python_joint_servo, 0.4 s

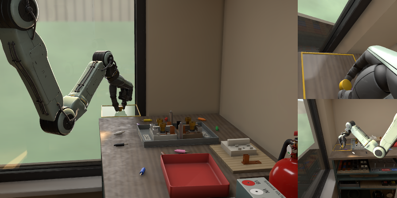R joints -49 18 111 -5 -92 7, 454 441 95, 0 1 -100, 75 66 1, 8, tips 21 39 148, 20 80 150, 8 54 76, -14 52 68. Torso joints 640. Base. Camera 219 -1144 500, 22 95 -22, 97 -23 0
arm.servo_j([-0.864, 0.315, 1.935, -0.085, -1.603, 0.118])
arm.gripper.move(0.008)
arm.move_thumb(0.021, 0.039, 0.148)
arm.move_index(0.020, 0.080, 0.150)
arm.move_middle(0.008, 0.054, 0.076)
arm.move_ring(-0.014, 0.052, 0.068)
torso.move(0.640)
base.move(0.000, 0.000, 0.000)

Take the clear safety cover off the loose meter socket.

arm.servo_j([-0.944, 0.273, 1.860, -0.130, -1.493, 0.197])
arm.gripper.move(0.000)
arm.move_thumb(0.023, 0.058, 0.142)
arm.move_index(0.023, 0.061, 0.144)
arm.move_ring(-0.014, 0.051, 0.067)
